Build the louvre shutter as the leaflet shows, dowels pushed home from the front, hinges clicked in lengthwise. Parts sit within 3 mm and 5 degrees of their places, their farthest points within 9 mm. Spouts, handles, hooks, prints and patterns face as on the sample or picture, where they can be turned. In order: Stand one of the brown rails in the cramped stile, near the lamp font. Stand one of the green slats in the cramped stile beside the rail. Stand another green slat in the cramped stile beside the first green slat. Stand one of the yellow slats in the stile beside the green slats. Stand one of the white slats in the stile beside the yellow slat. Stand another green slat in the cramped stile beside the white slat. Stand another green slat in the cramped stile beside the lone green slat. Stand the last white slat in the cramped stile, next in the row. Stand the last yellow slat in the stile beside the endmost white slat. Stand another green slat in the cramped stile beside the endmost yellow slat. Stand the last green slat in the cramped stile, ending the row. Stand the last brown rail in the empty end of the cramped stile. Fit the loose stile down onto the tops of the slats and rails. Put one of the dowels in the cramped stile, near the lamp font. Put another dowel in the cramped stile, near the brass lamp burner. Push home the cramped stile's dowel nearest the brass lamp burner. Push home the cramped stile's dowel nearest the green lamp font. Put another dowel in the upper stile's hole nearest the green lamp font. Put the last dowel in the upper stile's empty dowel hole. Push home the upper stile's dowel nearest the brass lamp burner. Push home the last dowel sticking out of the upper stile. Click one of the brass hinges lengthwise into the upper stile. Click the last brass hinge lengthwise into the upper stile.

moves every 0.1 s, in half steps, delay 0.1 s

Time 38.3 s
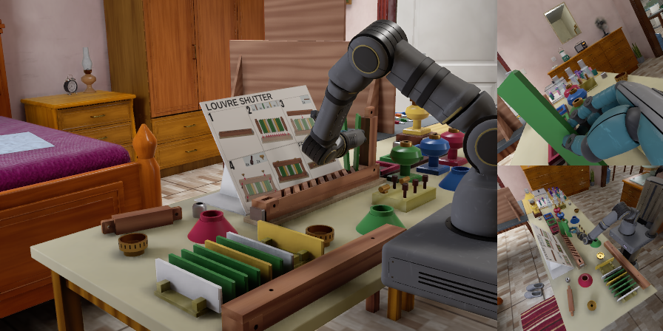C515 R562578615497515599600496504003t513531604i520546605m505546605e557517515

R528520571525508512500
R516524542515506507500
R506520519
hold
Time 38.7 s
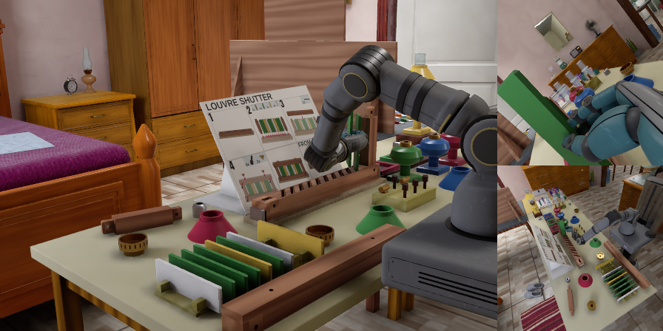C515 R567581627501501600600502498003t513531604i520546605m505546605e555528525

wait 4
R500500498
hold
hold
hold
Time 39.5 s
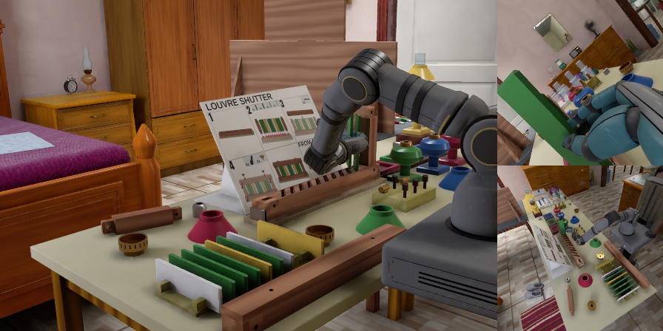C515 R567581627502500600600502498003t513531604i520546605m505546605e555530526

R500502498498500502500
R498504496496498502500
R498508498494498501500
R500512502494498501500
R501520506492498501500
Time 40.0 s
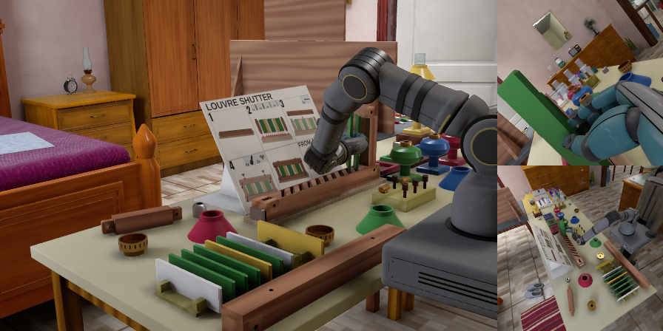C515 R567582627501502600600503499003t513531604i520546605m505546605e555529526

R503528506492498501500
R502534504
R502536502
R502526502
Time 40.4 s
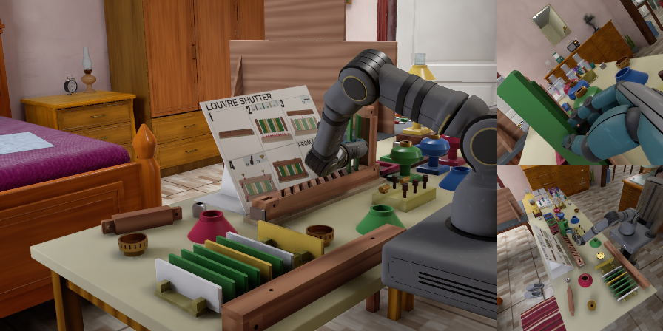C515 R567587627500506600600504500003t513531604i520546605m505546605e555531527

hold
hold
hold
Rt501507498i499495499m500497499
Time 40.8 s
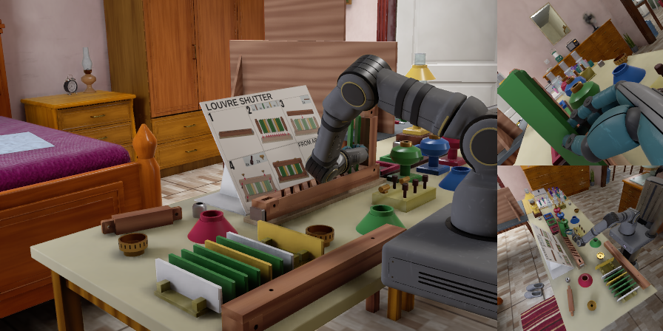C515 R567590628500507600600504500003t513531604i520546605m505546605e555533528

Rt500502500i499498500m500499500
Rt500499500i500501500m500501500
Rt500499500m500501500
R500500500t500498499i500502499m500502499
Rt500498500i500503500m500503500
Rt500498500
Rt500499500i500503500m500503500
Rt500499500i500502500m500502500
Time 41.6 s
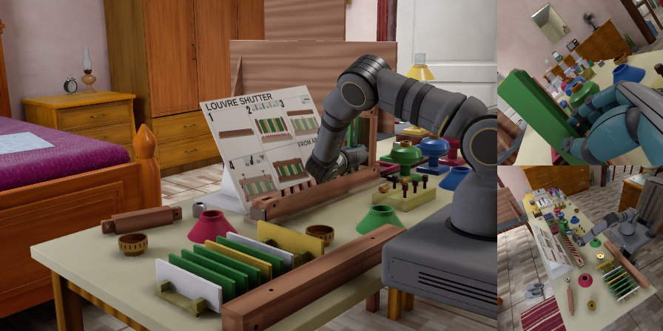C515 R567590628500507600600504500010t513528604i520550605m505550605e555533528

Ri500502500
R498498498
R498498482498500500500
R496498461
R485498442490496497500
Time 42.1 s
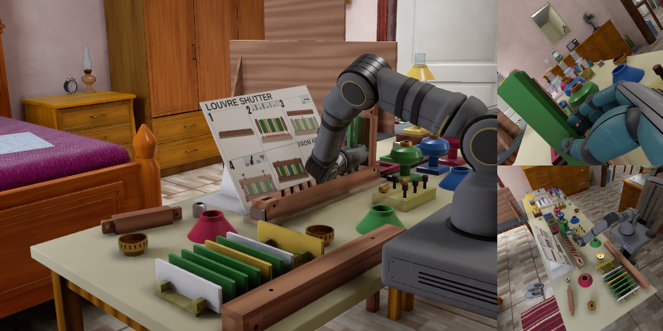C515 R567590626500507600600504500012t513527604i520552605m505552605e555533527

R470498433481492492500
R452498429471486487500e498450452
R442500430465484485500
R436502430461482482500
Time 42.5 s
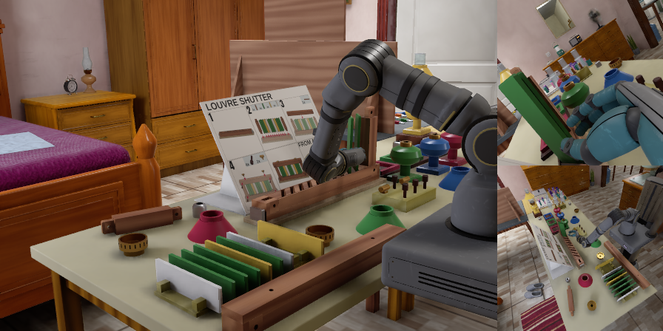C515 R561590615495519598600499505012t513527604i520552605m505552605e554525521

R436502430459482482500
R439502426459482482500
R441502424459482482500
R443504420459482482500
